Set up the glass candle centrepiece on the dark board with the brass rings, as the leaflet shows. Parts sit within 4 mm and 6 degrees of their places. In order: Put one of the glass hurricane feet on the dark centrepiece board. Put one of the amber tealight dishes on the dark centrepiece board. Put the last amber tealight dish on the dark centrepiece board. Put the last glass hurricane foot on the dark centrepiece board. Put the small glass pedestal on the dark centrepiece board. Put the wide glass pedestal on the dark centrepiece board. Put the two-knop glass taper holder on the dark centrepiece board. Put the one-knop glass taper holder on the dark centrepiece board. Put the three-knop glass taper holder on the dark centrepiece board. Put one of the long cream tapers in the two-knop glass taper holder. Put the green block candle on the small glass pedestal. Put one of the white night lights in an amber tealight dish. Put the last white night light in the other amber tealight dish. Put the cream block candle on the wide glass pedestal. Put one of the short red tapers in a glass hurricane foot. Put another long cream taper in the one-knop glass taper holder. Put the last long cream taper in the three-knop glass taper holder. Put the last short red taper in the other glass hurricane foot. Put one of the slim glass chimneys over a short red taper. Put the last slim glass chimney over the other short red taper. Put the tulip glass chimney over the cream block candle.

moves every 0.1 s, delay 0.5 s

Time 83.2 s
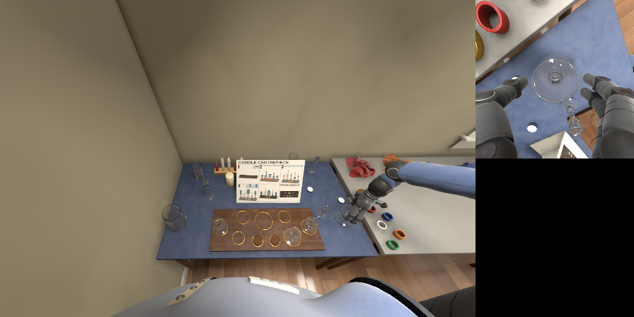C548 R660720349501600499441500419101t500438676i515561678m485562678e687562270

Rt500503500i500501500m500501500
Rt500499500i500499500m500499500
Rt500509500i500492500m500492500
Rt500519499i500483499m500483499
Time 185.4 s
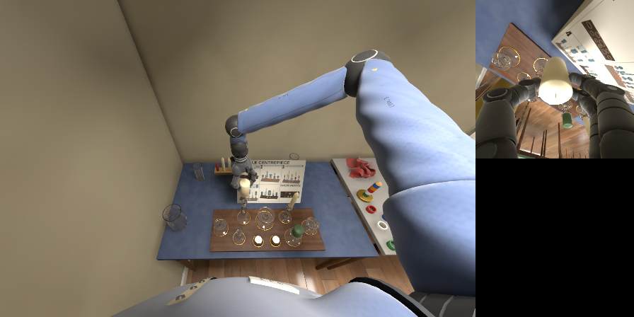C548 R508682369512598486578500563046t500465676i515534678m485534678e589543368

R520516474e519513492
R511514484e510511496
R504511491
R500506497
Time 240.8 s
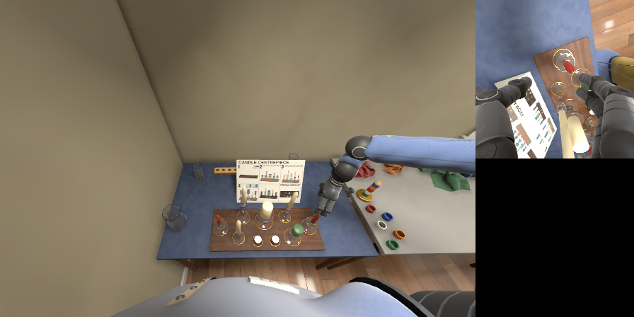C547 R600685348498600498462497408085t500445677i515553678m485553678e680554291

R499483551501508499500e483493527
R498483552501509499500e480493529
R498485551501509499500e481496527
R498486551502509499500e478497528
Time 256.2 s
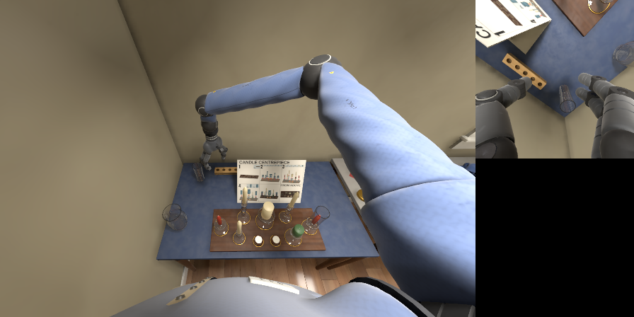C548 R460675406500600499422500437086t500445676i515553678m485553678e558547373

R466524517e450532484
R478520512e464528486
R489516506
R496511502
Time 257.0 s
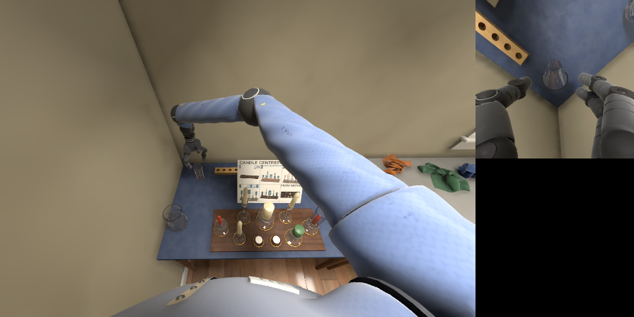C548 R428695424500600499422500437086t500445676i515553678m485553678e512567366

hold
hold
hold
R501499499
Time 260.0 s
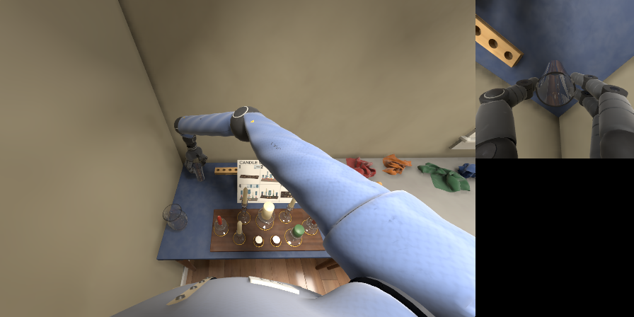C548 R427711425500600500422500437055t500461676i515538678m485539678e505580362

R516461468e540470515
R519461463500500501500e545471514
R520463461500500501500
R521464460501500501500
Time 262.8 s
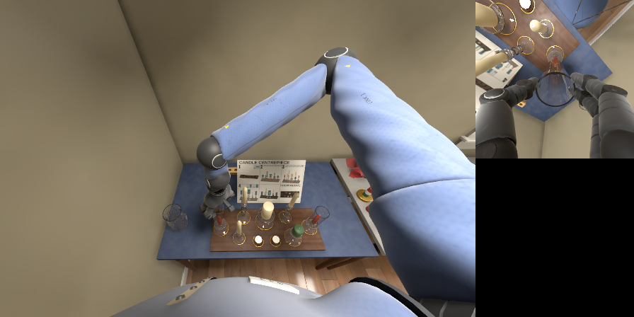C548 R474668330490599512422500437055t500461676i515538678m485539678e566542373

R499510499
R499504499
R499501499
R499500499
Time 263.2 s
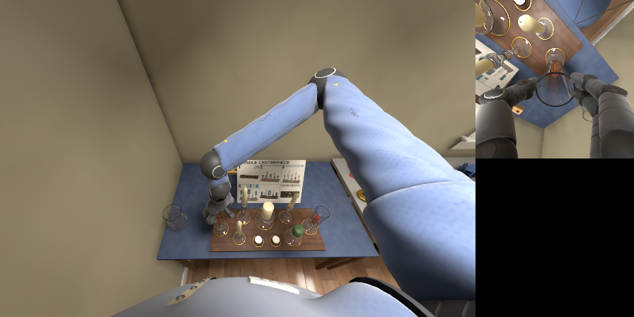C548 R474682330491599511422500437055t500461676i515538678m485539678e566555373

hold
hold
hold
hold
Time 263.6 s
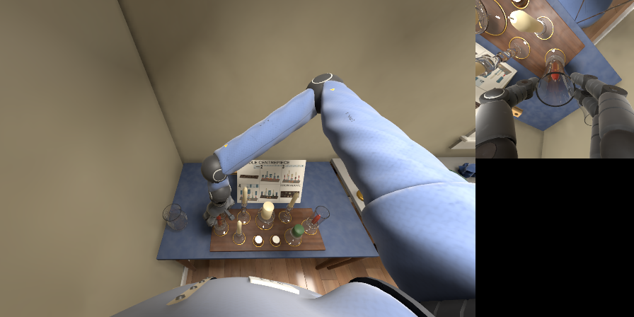C548 R474686330491599511422500437055t500461676i515538678m485539678e566559373

hold
R498499499
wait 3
R499503498
R499507498
R499508498501500501500
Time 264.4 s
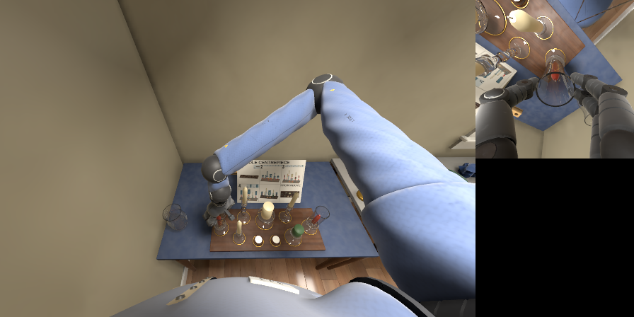C548 R474686330490599511422500437055t500461676i515538678m485539678e566559373

R499506498
R501503495
R503500494
R503499494
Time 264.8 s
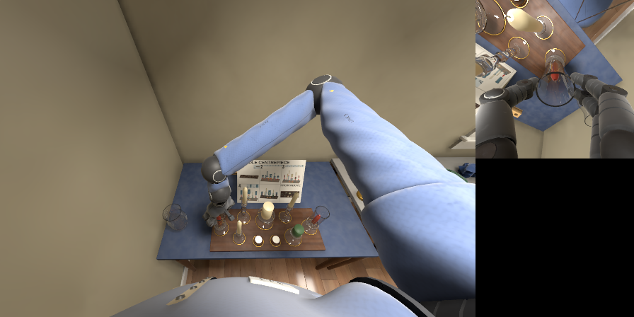C548 R474687330490599511422500437055t500461676i515538678m485539678e565560373

R502499496
R499500499498500498500
R495501503496500496500
R490502509493500494500
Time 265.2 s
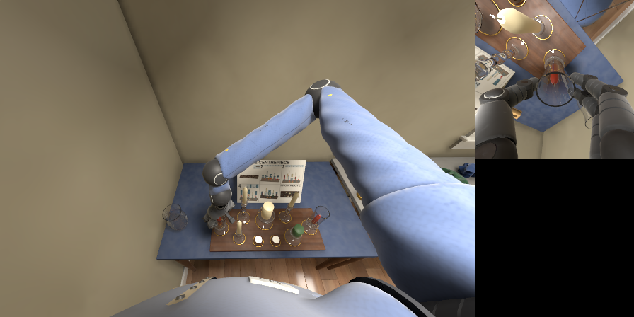C548 R474690329489599512422499437055t500461676i515538678m485539678e566563373

R488503512492500493500
R490502510494500495500
R494500505496500498500
R498499501
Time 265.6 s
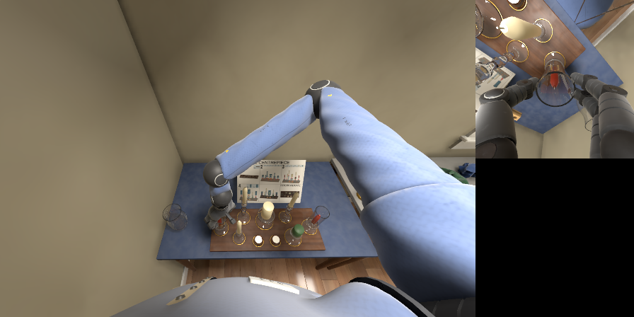C548 R475691329491599510422500437055t500461676i515538678m485539678e566564373

R499499500500500500500
hold
hold
hold
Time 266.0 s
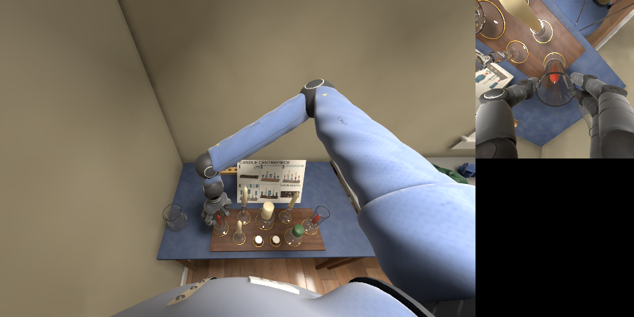C548 R471692333499600501422500437055t500461676i515538678m485539678e561563373

Rt500512497i500491498m500490498
Rt500504499i500497499m500497499
Rt500499500i500501500m500501500
Rt500498500i500502500m500502500
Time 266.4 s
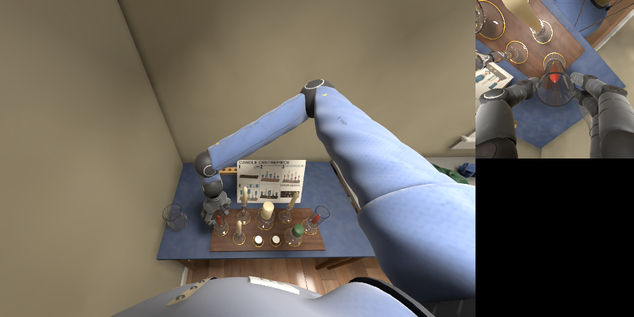C548 R471692333499600500422499437055t500461676i515538678m485539678e561563373

Rt500497500i500503500m500503500
Rt500496500i500504500m500504500
Rt500488500i500512500m500511500
Rt500481500i500519500m500519500
Rt500479500i500522500m500521500
Rt500485500i500516500
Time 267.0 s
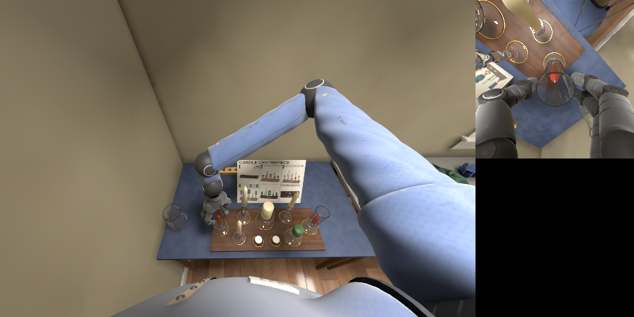C548 R471692333499600500422499437059t500458676i515539678m485541678e561563373

hold
hold
hold
hold
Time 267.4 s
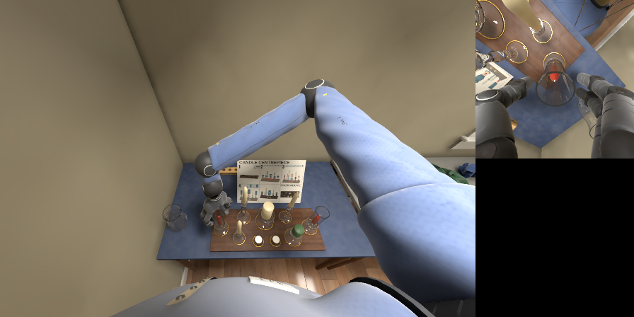C548 R471692333499600500422499437089t500443676i515554678m485556678e561563373

hold
hold
hold
hold
R499498499
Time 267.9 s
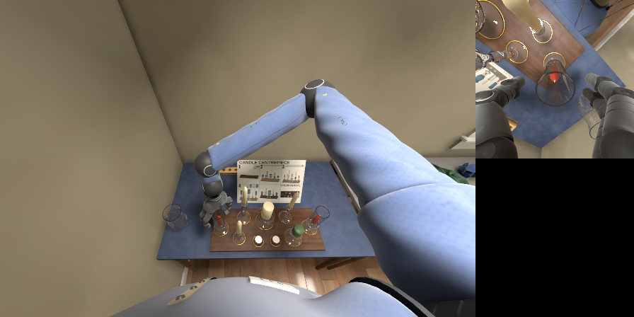C548 R471692333499600500422499437111t500432676i515566678m485566678e561563373

R499492499e500492500
R499484499
R497475499
R492470498
R476471500500498500500
R459477502500497499500e463484501
R447486504500496499500e453491500
R442493504500494499500e450496498
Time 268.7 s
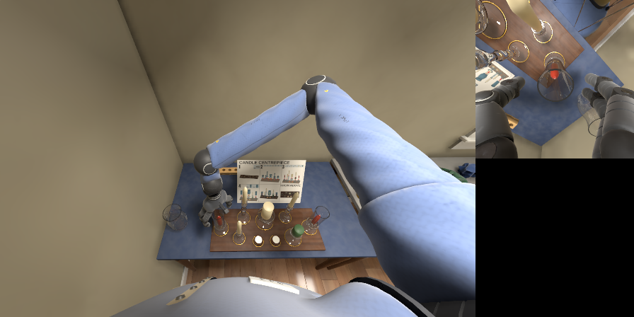C548 R471688333499600500422499437111t500432676i515566678m485566678e561560373

R442501504500492500500e451502496
R444505506500491500500
R446510507501491500500
R446515507501491501500
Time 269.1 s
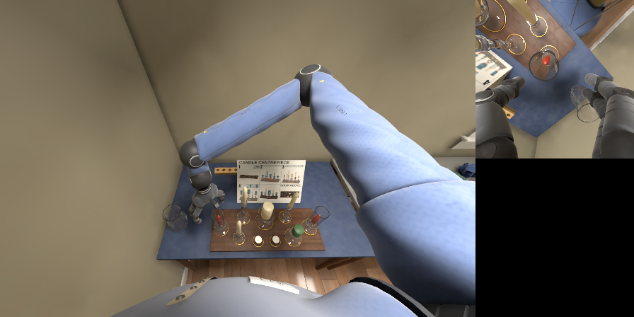C548 R459678334499600500424500435111t500432676i515566678m485566678e553553374

R447519507501492501500
R450521507501493501500e455514487
R459522506
R470521505501498501500
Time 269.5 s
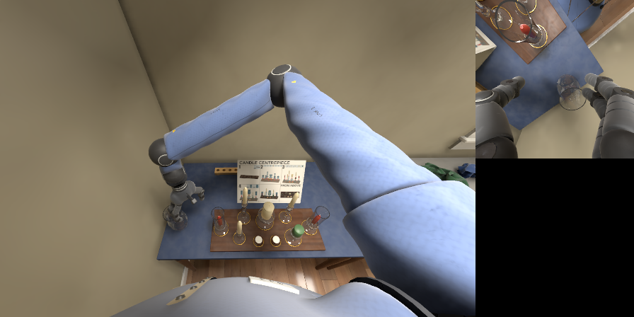C548 R436679337500600499432500427112t500432676i515566678m485566678e532552372

R484518502
R493513501
R499507500
R501503499
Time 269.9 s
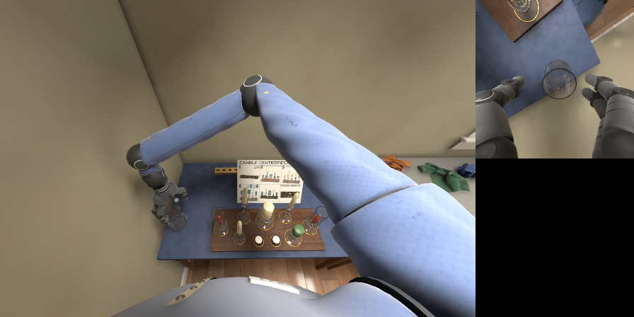C548 R415687340501600500440500420112t500432676i515566678m485566678e512558367

R501500499
hold
hold
hold
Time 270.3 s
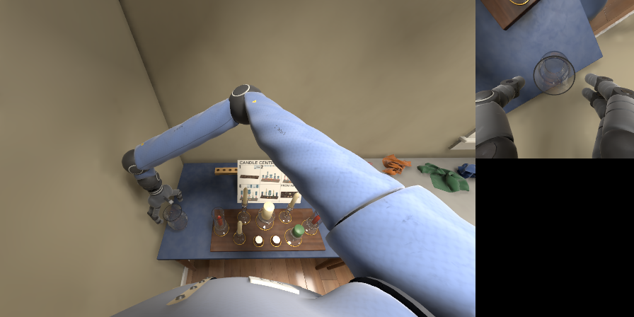C548 R408694341500600500441500419112t500432676i515566678m485566678e504563364

hold
R502499499
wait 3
R501508499t500507500i500495500m500495500
R502519499500500499500
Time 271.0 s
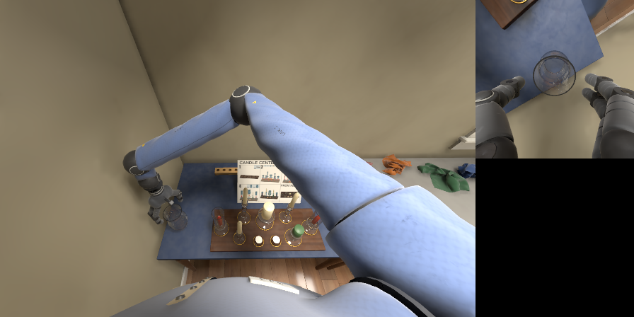C548 R408695341500600500441500419112t500432676i515566678m485566678e504564364

R502527499i500495500m500495500
R501527500i500495500m500495500e500524497
R500522499i500495500m500495500e506528498
R500514500t500501500i500495500m500495500e505525498
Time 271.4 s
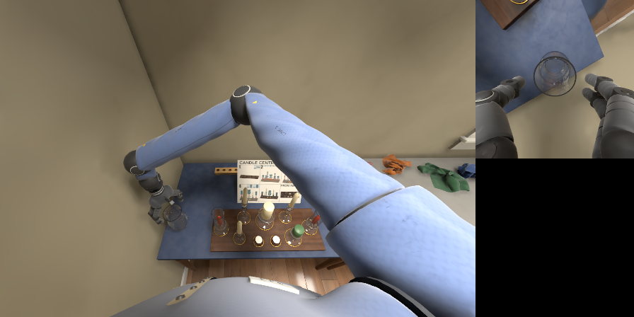C548 R409695341500600500441500419112t500432676i515566678m485566678e504564364

R501506499t500503500i500495500m500495500e504514499
Rt500504500i500495500m500495500
Rt500504500i500495500m500495500
Rt500503500i500495500m500501500
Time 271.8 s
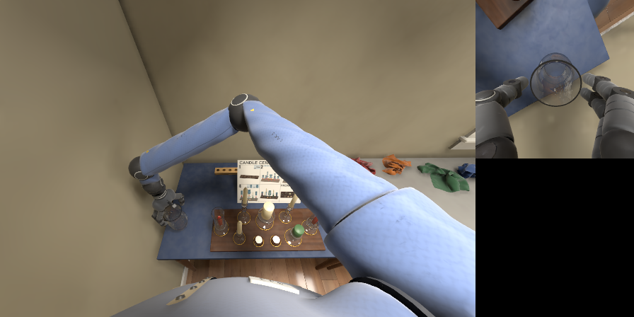C548 R409704342501600500441501419099t500439676i515560678m485560678e503571363

Rt500503500i500495500m500501500
Rt500505500i500501500
Rt500505500i500501500
Rt500502500i500497500m500497500
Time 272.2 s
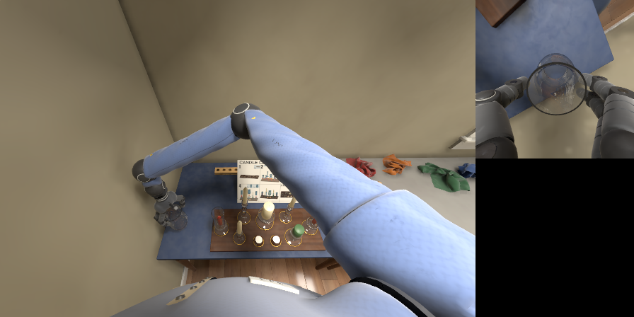C548 R409708342501600500441501419091t500441676i515555678m485555678e504578362

Rt500507500i500489499m500492500
Rt500513499i500485499m500487499
Rt500515498i500485498m500487499
Rt500517498i500484498m500487499
Rm500487499
Rm500486499
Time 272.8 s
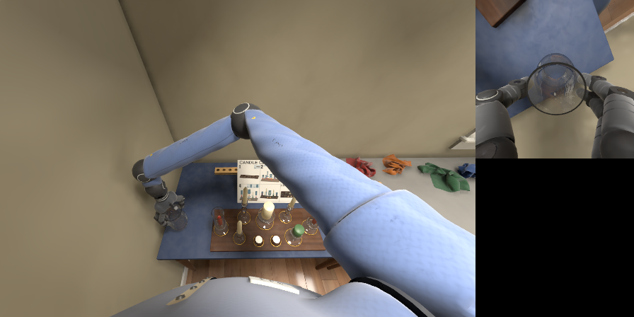C548 R409708342501600500441501419084t500447676i515552678m485554678e505577363

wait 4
R499498499
hold
hold
hold
R501494499
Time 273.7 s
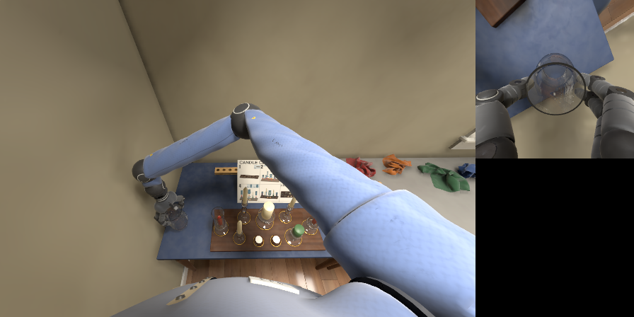C548 R409708342501600500441501419081t500448676i515551678m485552678e504578363

R502488500
R508480502
R517474504
R530468509
R540464513
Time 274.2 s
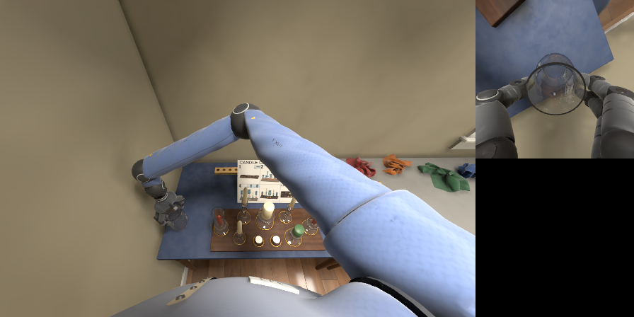C548 R409708342501600500441501419081t500448676i515551678m485552678e504577362

R545465514e549473516
R546467514e551473514
R547468515500500500500e550476511
R547469515500500500500e552476509
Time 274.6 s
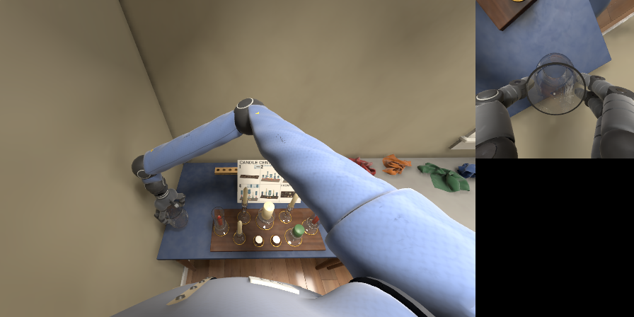C548 R413702342501600501441501419081t500448676i515551678m485552678e509573365

R547470515e554476506
R547471514500500501500e554477505
R546468515
R547471513
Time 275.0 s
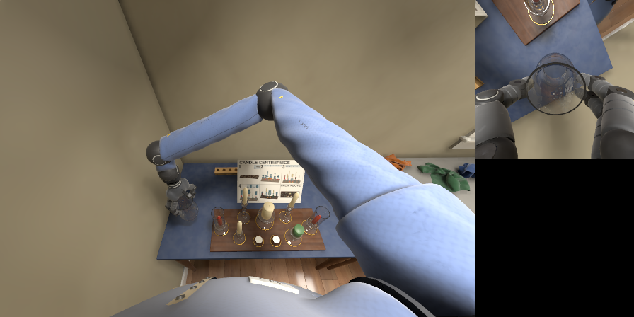C548 R430688348500600501441500419081t500448676i515551678m485552678e527562371

R545466514500500500500
R545467514500500501500
R544467513e553474490
R544467514500500500500
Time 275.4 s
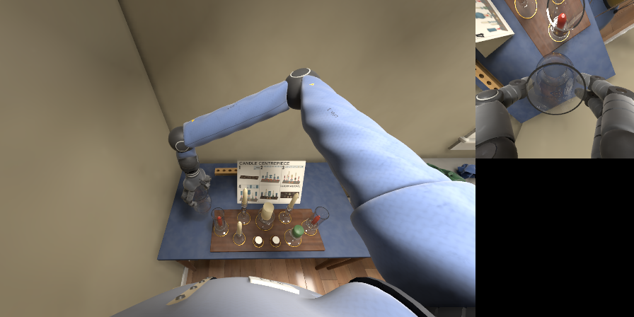C548 R450677355498600501441500419081t500448676i515551678m485552678e550553374

R545469514501500500500
R547472515501500501500e556480482
R550476513e553466478
R551478509e550467476
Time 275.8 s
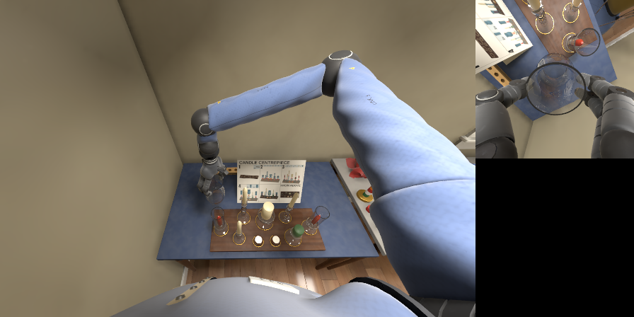C548 R469663361497600502441499419081t500448676i515551678m485552678e573543372

R551480503500500500500e553480474
R552484494500500501500e556493471
R552488483e558496468
R549492474e553498468
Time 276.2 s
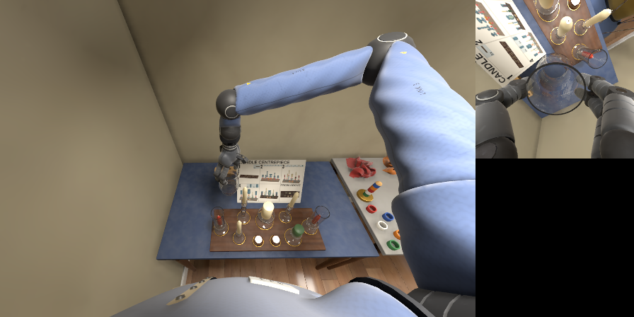C548 R489650367495600503441499419081t500448676i515551678m485552678e595532366

R542497465e546504471
R537502459500500500500e542506471
R532510455
R528517457
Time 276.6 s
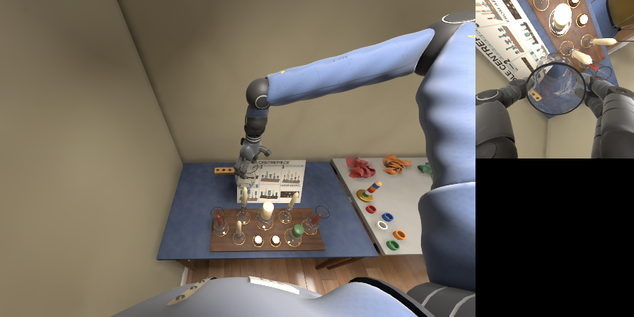C548 R511644369494600503441499419081t500448676i515551678m485552678e617523355

R518529470
R508540484e506531500
R501547494e499533506
R498546498e500536505
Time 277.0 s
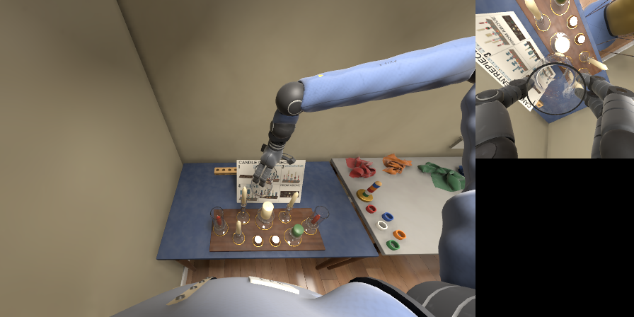C548 R529643356493600504441499419081t500448676i515551678m485552678e636523342

R499540499e503539501
R500532498e505534498
R500522498
R499513498
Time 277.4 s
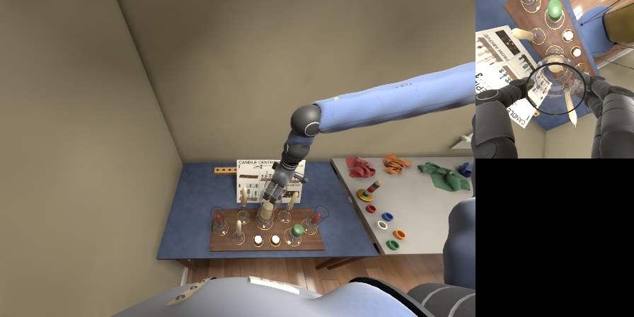C547 R538655344493600504441499419081t500448676i515551678m485552678e643533339

R499506500
R499502499
R499499499
R498498499
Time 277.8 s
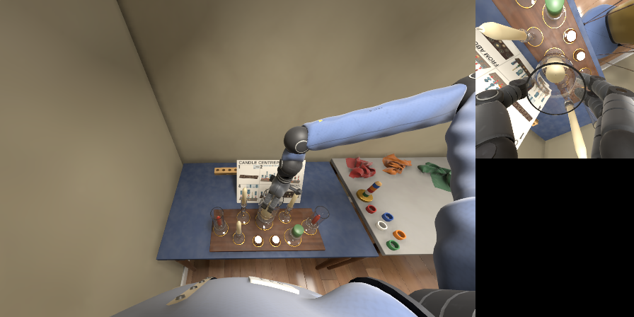C548 R538673343493600503441498419081t500448676i515551678m485552678e643547341

hold
R499498499
hold
hold
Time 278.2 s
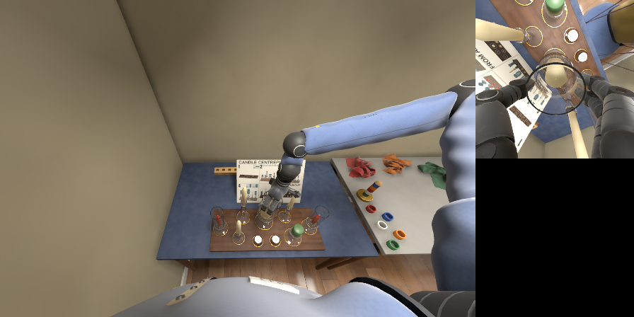C548 R538678343493600503441498419081t500448676i515551678m485552678e643551341

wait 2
R498497499
hold
R498498499
hold
